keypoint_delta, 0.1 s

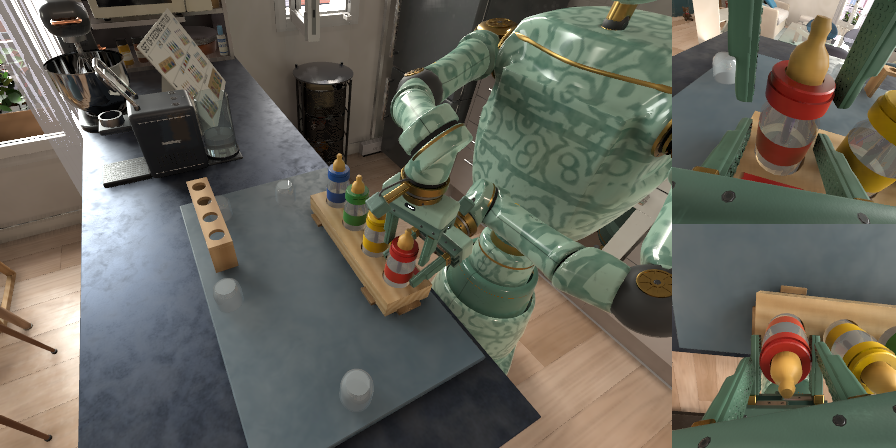R 137 436 402, 0 100 0, -72 0 69, 62. L 140 494 406, -79 34 -51, -54 0 84, 64. Base. Camera 572, 2 69 72, 100 -3 0

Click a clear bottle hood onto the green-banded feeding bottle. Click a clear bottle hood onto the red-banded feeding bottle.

R500492500502500502498500497 L500500500500500499501500500 B500500500
